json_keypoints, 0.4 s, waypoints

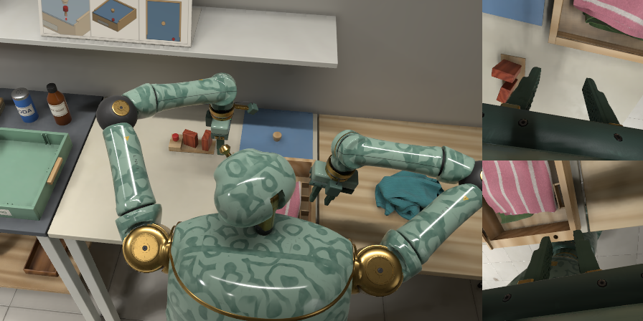R 359 -140 183, 1 21 -98, -1 -98 -21, 30. L 545 144 159, 0 1 -100, -100 1 0, 58. Base. Camera -399 2 1213, 64 6 -77, 11 -99 2
{"right": {"points": [358.3, -164.9, 300.2, 359.6, -115.9, 187.9, 359.3, -164.6, 177.7]}, "left": {"points": [545.0, 143.1, 279.1, 506.2, 144.5, 159.1, 583.7, 143.8, 159.1]}, "base": [0.0, 0.0, 0.000]}

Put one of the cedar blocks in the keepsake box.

{"right": {"points": [358.2, -164.8, 300.3, 359.4, -116.0, 187.9, 359.2, -164.7, 177.7]}, "left": {"points": [599.3, 186.0, 276.0, 559.2, 188.4, 156.0, 639.7, 187.7, 156.1]}, "base": [0.0, 0.1, 0.000]}
